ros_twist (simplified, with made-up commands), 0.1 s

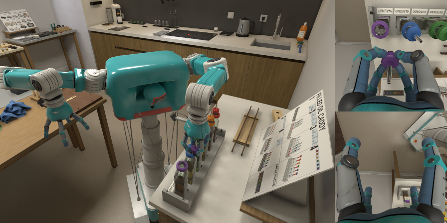R 331 -393 1140, 0 0 -100, 0 100 0, 126, tips 0 -73 123, 72 0 123, 0 72 123, -72 0 123. L 560 41 1123, -1 1 -100, -100 4 1, 26, tips 0 17 123, 20 0 123, 0 -22 123, -19 0 122. Base. Camera 1010 -205 1627, -78 25 -57, 32 95 -2

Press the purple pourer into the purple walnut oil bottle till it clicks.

right_twist: {linear: {x: 0.000, y: 0.000, z: 0.000}, angular: {x: 0.00, y: 0.00, z: 0.00}}
right_gripper: {position: 0.126}
right_thumb: {thumb_x: 0.000, thumb_y: 0.000, thumb_z: 0.000}
right_index: {index_x: 0.000, index_y: 0.000, index_z: 0.000}
right_middle: {middle_x: 0.000, middle_y: 0.000, middle_z: 0.000}
right_ring: {ring_x: 0.000, ring_y: 0.000, ring_z: 0.000}
left_twist: {linear: {x: -0.026, y: -0.116, z: -0.064}, angular: {x: 0.02, y: 0.03, z: -0.05}}
left_gripper: {position: 0.012}
left_thumb: {thumb_x: 0.000, thumb_y: 0.000, thumb_z: 0.000}
left_index: {index_x: 0.000, index_y: 0.000, index_z: 0.000}
left_middle: {middle_x: 0.000, middle_y: 0.000, middle_z: 0.000}
left_ring: {ring_x: 0.000, ring_y: 0.000, ring_z: 0.000}
cmd_vel: {linear: {x: 0.000, y: 0.000}, angular: {z: 0.00}}
